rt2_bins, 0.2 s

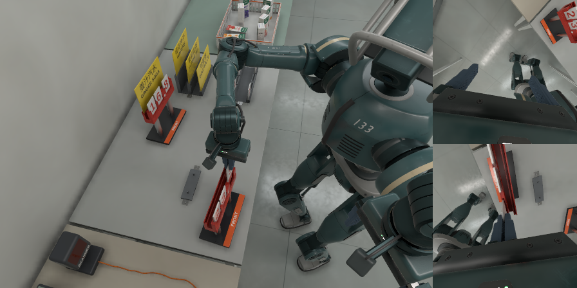R 444 -18 1100, -1 -1 -100, 82 -57 -1, 3. L 297 339 1308, 0 0 -100, 0 -100 0, 110. Base. Camera 546 397 1822, -10 -57 -82, -96 26 -7

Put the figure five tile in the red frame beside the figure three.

0 128 128 122 127 128 128 255 128 128 128 128 128 128 0 128 128 128
